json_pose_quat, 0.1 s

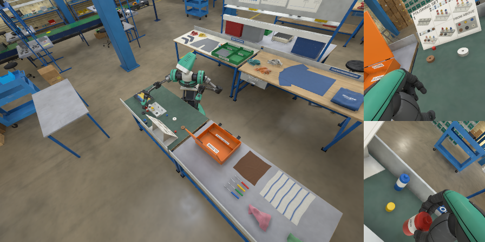R 621 -490 148, 0 0 -100, 91 -42 0, 31, tips 15 23 124, 24 69 125, 6 69 125, -10 43 56, -22 42 51. L 450 203 182, 6 -19 -98, -98 19 -9, 23, tips 15 -21 124, 15 -73 125, 6 -43 74, -10 -40 66, -21 -39 60. Base. Camera 1900 559 1656, -58 -25 -78, -25 96 -12
{"right": {"position": [0.621, -0.490, 0.148], "rotation": [0.001, 0.844, 0.537, 0.001], "gripper": 0.031, "thumb": [0.015, 0.023, 0.124], "index": [0.024, 0.069, 0.125], "middle": [0.006, 0.069, 0.125], "ring": [-0.010, 0.043, 0.056], "little": [-0.022, 0.042, 0.051]}, "left": {"position": [0.450, 0.203, 0.182], "rotation": [0.038, 0.631, -0.769, 0.091], "gripper": 0.023, "thumb": [0.015, -0.021, 0.124], "index": [0.015, -0.073, 0.125], "middle": [0.006, -0.043, 0.074], "ring": [-0.010, -0.040, 0.066], "little": [-0.021, -0.039, 0.060]}, "base": [0.000, 0.000, 0.000]}

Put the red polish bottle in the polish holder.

{"right": {"position": [0.628, -0.468, 0.149], "rotation": [0.000, 0.832, 0.555, 0.003], "gripper": 0.016, "thumb": [0.017, 0.039, 0.120], "index": [0.023, 0.060, 0.123], "middle": [0.006, 0.062, 0.123], "little": [-0.021, 0.042, 0.051]}, "left": {"gripper": 0.022, "thumb": [0.015, -0.020, 0.124], "ring": [-0.010, -0.040, 0.065], "little": [-0.021, -0.039, 0.059]}}
